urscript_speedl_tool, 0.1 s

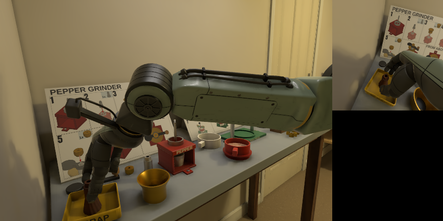R -174 229 355, -37 92 -15, -39 -1 92, 48, tips 19 22 148, 31 89 150, 8 90 150, -13 48 79. Camera 1152, -1 20 98, 100 5 0

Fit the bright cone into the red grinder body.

speedl(in_tool([-0.044, 0.017, -0.126, 0.16, -0.27, -0.41]), a=5)
rq_move(147)
set_thumb([0.000, 0.000, 0.000])
set_index([0.000, 0.000, 0.000])
set_middle([0.000, 0.000, 0.000])
set_ring([0.000, 0.000, 0.000])
